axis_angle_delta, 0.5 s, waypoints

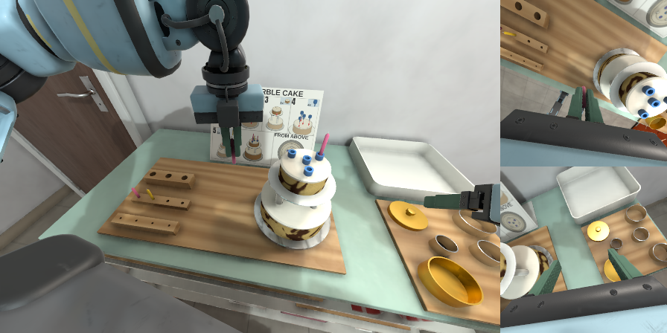R 477 -266 226, 60 0 -80, -1 -100 -1, 88. L 455 155 263, 1 0 -100, 39 -92 0, 7. Base. Head 20 43. Camera 206 28 474, 69 25 -68, 34 -94 0

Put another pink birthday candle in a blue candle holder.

right position: 0.0 0.0 0.0; rotation: 0.67 0.23 0.71 0.1
left position: 2.1 -11.2 2.4; rotation: -0.93 -0.37 -0.06 0.2; gripper: 0.6
base: 0.0 0.0 0.0
head: -0.1 0.0
